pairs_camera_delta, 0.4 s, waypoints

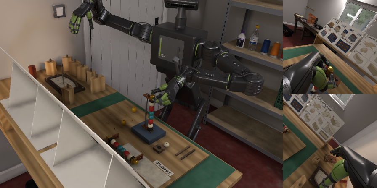R -309 -348 1405, -5 86 50, -61 37 -70, 96, tips 15 -12 123, 21 106 124, 4 106 125, -13 107 122, -28 104 102. L 43 18 1167, -92 39 10, -11 -49 86, 16, tips 17 -25 107, 17 -69 108, 6 -44 74, -10 -40 66, -22 -39 60. Base. Camera 817, 5 -87 -50

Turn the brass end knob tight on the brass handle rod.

R: position x=+0 y=+0 z=+0 | L: position x=-1 y=+0 z=+3 grip=-8 thumb thumb_x=+0 thumb_y=-4 thumb_z=-1 index index_x=+0 index_y=+8 index_z=+0 middle middle_x=+0 middle_y=+0 middle_z=-1 ring ring_x=+0 ring_y=+0 ring_z=+0 little little_x=+1 little_y=+0 little_z=+0 | base forward=+0 left=+0 turn_left=+0.0
